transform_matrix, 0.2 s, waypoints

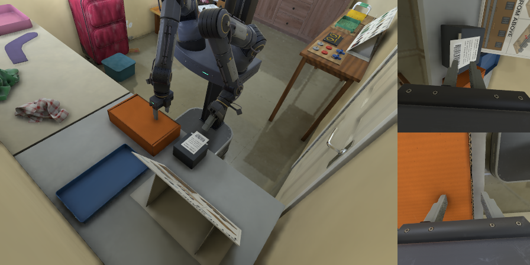R 487 45 90, 0 0 -100, -100 0 0, 64. L 428 270 122, 77 0 -64, 64 0 77, 20. Base. Camera 1028 587 868, -56 -33 -76, -63 77 13
right matrix: 0.005 -1.000 0.001 0.487 -1.000 -0.005 -0.001 0.045 0.001 -0.001 -1.000 0.090; gripper: 0.064
left matrix: -0.002 0.642 0.767 0.428 1.000 0.003 -0.001 0.270 -0.003 0.767 -0.642 0.122; gripper: 0.020
base: 0.000 0.000 0.000

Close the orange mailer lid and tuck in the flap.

right matrix: 0.004 -1.000 -0.001 0.484 -1.000 -0.004 -0.001 0.038 0.001 0.001 -1.000 0.104
left matrix: -0.002 0.642 0.767 0.428 1.000 0.004 -0.001 0.270 -0.004 0.767 -0.642 0.113
